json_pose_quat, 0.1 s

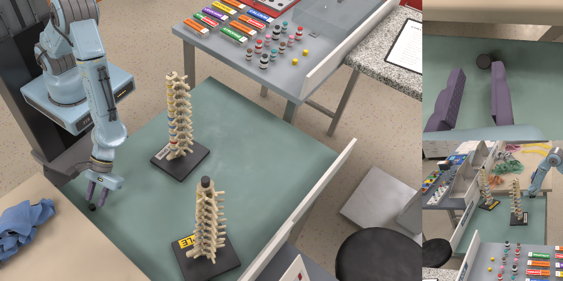R 495 -278 35, 12 -67 -73, -98 -17 0, 31. Base. Camera 1070 -514 967, -35 51 -78, 81 59 2
{"arm": {"position": [0.495, -0.278, 0.035], "rotation": [0.237, 0.713, -0.597, 0.280], "gripper": 0.031}, "base": [0.000, 0.000, 0.000]}

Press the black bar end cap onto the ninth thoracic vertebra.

{"arm": {"position": [0.497, -0.288, 0.024], "rotation": [0.237, 0.713, -0.597, 0.281]}}
